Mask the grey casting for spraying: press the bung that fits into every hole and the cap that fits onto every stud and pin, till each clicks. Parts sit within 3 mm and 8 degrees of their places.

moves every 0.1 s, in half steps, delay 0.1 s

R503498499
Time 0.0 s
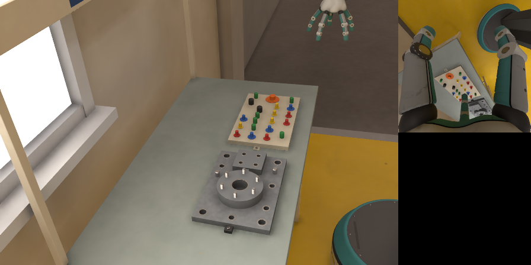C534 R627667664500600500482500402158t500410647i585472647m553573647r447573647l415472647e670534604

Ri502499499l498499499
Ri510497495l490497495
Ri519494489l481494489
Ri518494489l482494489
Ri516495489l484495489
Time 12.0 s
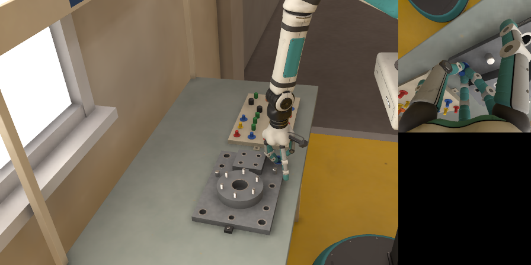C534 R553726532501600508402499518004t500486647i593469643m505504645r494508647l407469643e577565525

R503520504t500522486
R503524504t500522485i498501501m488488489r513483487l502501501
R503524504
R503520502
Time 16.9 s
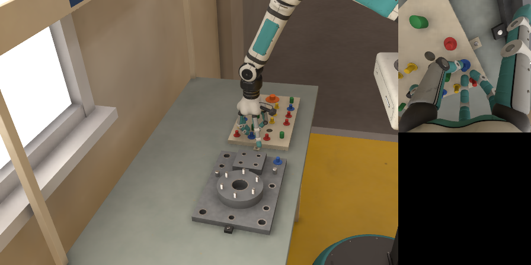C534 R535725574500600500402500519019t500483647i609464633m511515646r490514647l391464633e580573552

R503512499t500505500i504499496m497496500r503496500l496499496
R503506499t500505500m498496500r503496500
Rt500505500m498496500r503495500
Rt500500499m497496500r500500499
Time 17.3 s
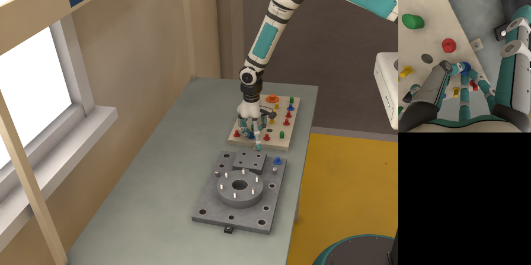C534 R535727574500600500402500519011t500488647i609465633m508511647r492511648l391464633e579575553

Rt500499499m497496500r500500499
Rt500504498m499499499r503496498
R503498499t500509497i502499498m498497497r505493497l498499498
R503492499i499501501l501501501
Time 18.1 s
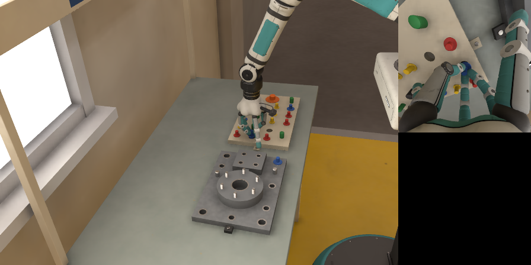C534 R534722574500600500402500519008t500489647i604466637m507510646r493511648l396466637e581571551

R457452453500508500500i496501503l504502503
R440468435500510500500i495502503l505502503
R432486425500510500500
R430496424500510500500r504493496l504501502
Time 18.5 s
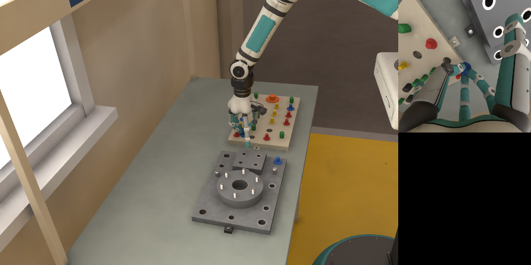C534 R522715561500600500403500526008t500489647i599468640m507510646r493511648l401468640e578569542

R440504432500510500500t500507496i496501503r504492496l505502503
R452508446499510502500t500508495i494502503m496495497r504491495l506502503
R466512463497508501500t500509495l506502503
R481514480t500506497i498501501m497497498r503493496
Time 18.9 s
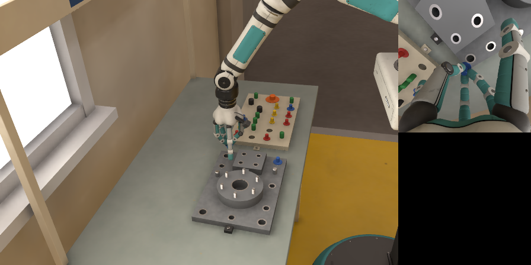C534 R511717548500600500406500533008t500489647i593470643m507510646r492510648l407470643e573575535

R493512492499502502500i499500500l501500501
R499504497l499500500
Ri500499500m498497498r504494496
hold
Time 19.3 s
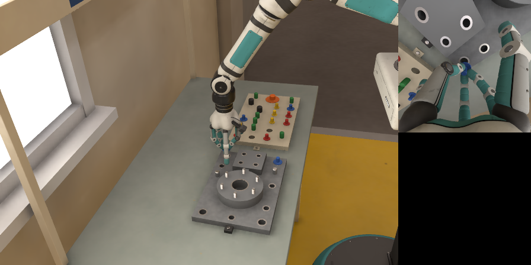C534 R509719547500600500406500534008t500488647i592470644m507510646r492510648l408470644e572576534

hold
Ri501500500l499499499
hold
R503498504
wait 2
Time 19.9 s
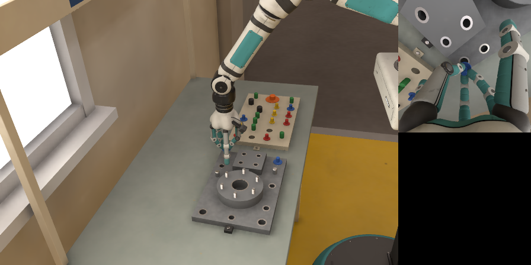C534 R509719547500600500406500534009t500488647i594469643m507510646r492511648l407470643e572576534

hold
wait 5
R502506501504500497500
R501516503505500496500
R500518500
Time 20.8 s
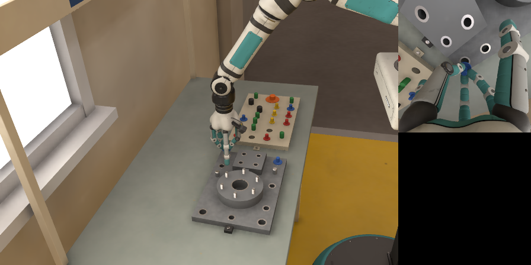C534 R510721547501600502406501534009t500488647i594469643m507510646r492511648l406469643e571578534

R500514500
R503512502
R503508502
R502504501
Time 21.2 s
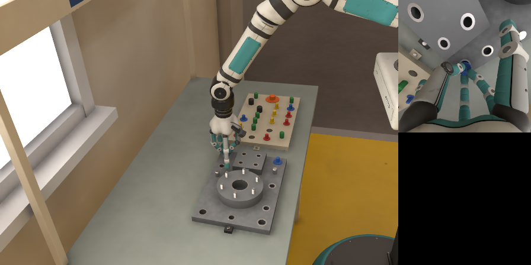C534 R510724547502600502406501534009t500488647i594469643m507510646r492511648l406469643e570581534

R502504501
hold
Rt499508496m498496498r504492496l501500500
Rt499509495m497495497r505492495l502501501
Rt499509495i499501500r505491495l503501502
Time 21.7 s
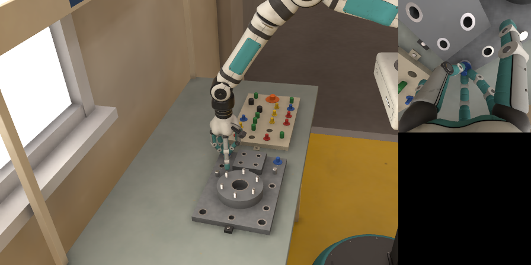C534 R509724547502600502406501534009t500489647i594469643m507510646r492511647l407470643e570581534

R502502501t499511494m496493496r507490494l501501501
R502506501t499517489m492489492r510485490l499500500
R502512501t499522485i499500500m490485489r513482486l499500500
R502516501t499522485i498501501l501500500
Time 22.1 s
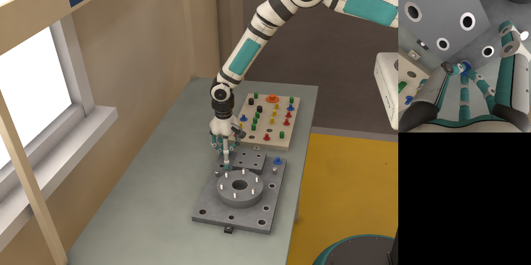C534 R509725547501600502406501534007t500490647i593470643m506509646r492511647l407470644e570582534

R502516501t499521486i497501501r512481486l503501501
R504518500t499520486
R504524500
R504528500t500521486i499500501m490485489r513482487
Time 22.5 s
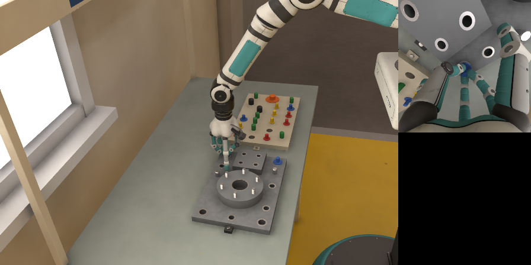C534 R509726547501600502406500534006t500490646i590471644m506509645r493510647l410471645e569583534

R504530500
R503526502
hold
R503512502
